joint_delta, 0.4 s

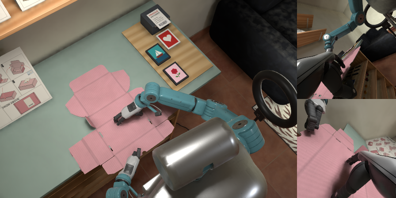R joints 39 19 -43 92 54 -69 -35, 474 -39 835, 7 1 -100, 26 97 3, 96, tips 15 -13 122, 21 105 125, 4 107 125. L joints -15 30 -30 123 49 -25 -40, 301 42 814, 30 -43 -85, -49 70 -53, 28, tips 17 -17 106, 16 -77 107, 6 -43 74. Torso joints 318. Base. Camera 10 235 2191, 33 -27 -90, -60 -80 3

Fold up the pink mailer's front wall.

R496496496481497509490493t497507501i500502500m499497501 L554469522517471413558499t500500500i500500500m500500500 B500500500
